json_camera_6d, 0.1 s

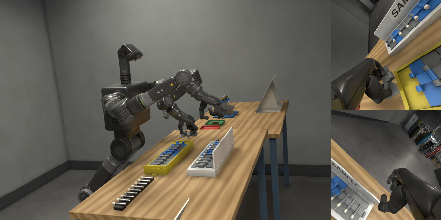R 203 45 1589, 11 98 18, 98 -7 -20, 21, tips 17 22 106, 17 73 107, 6 44 74, -10 40 66, -22 39 60. L 130 135 2048, 16 89 43, -97 7 22, 8, tips 18 -30 107, 18 -62 108, 7 -45 63, -10 -43 56, -22 -42 51. Base. Camera 580, -11 -98 -18
{"right": {"position": [0.203, 0.045, 1.589], "rotation": [0.186, -0.197, 0.963, 0.977, -0.070, -0.203], "gripper": 0.021, "thumb": [0.017, 0.022, 0.106], "index": [0.017, 0.073, 0.107], "middle": [0.006, 0.044, 0.074], "ring": [-0.010, 0.040, 0.066], "little": [-0.022, 0.039, 0.060]}, "left": {"position": [0.130, 0.135, 2.048], "rotation": [-0.160, 0.456, -0.875, -0.974, 0.073, 0.216], "gripper": 0.008, "thumb": [0.018, -0.030, 0.107], "index": [0.018, -0.062, 0.108], "middle": [0.007, -0.045, 0.063], "ring": [-0.010, -0.043, 0.056], "little": [-0.022, -0.042, 0.051]}, "base": [0.000, 0.000, 0.000]}

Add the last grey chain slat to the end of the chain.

{"right": {"position": [0.203, 0.044, 1.589], "rotation": [0.186, -0.196, 0.963, 0.977, -0.070, -0.203], "gripper": 0.022, "thumb": [0.017, 0.021, 0.106], "index": [0.017, 0.073, 0.107], "middle": [0.006, 0.044, 0.074], "ring": [-0.010, 0.040, 0.067], "little": [-0.021, 0.040, 0.059]}, "left": {"position": [0.094, 0.145, 2.030], "rotation": [-0.286, 0.489, -0.824, -0.937, 0.035, 0.347], "gripper": 0.000, "thumb": [0.018, -0.037, 0.103], "index": [0.019, -0.053, 0.104], "middle": [0.007, -0.045, 0.063], "ring": [-0.010, -0.043, 0.056], "little": [-0.022, -0.042, 0.051]}, "base": [0.000, 0.000, 0.000]}
